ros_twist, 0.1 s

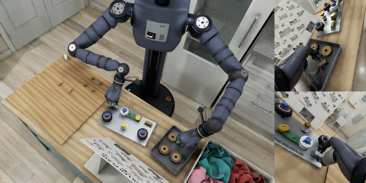R 473 -148 40, 14 -3 -99, 97 -22 15, 11, tips 15 33 124, 23 59 125, 6 59 126, -10 43 56, -22 42 51. L 589 263 30, 0 0 -100, -43 90 0, 11, tips 16 -32 124, 24 -58 125, 6 -58 125, -10 -43 56, -22 -42 51. Base. Camera 1061 75 1075, -57 -9 -82, -23 97 5

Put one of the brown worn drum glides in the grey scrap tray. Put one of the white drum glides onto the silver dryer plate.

right_twist: {linear: {x: 0.011, y: -0.005, z: -0.009}, angular: {x: 0.07, y: 0.38, z: 0.00}}
right_gripper: {position: 0.000}
right_thumb: {thumb_x: 0.000, thumb_y: 0.000, thumb_z: 0.000}
right_index: {index_x: 0.000, index_y: 0.000, index_z: 0.000}
right_middle: {middle_x: 0.000, middle_y: 0.000, middle_z: 0.000}
right_ring: {ring_x: 0.000, ring_y: 0.000, ring_z: 0.000}
right_little: {little_x: 0.000, little_y: 0.000, little_z: 0.000}
left_twist: {linear: {x: 0.000, y: 0.000, z: 0.000}, angular: {x: 0.00, y: 0.00, z: 0.00}}
left_gripper: {position: 0.000}
left_thumb: {thumb_x: 0.000, thumb_y: 0.000, thumb_z: 0.000}
left_index: {index_x: 0.000, index_y: 0.000, index_z: 0.000}
left_middle: {middle_x: 0.000, middle_y: 0.000, middle_z: 0.000}
left_ring: {ring_x: 0.000, ring_y: 0.000, ring_z: 0.000}
left_little: {little_x: 0.000, little_y: 0.000, little_z: 0.000}
cmd_vel: {linear: {x: 0.000, y: 0.000}, angular: {z: 0.00}}
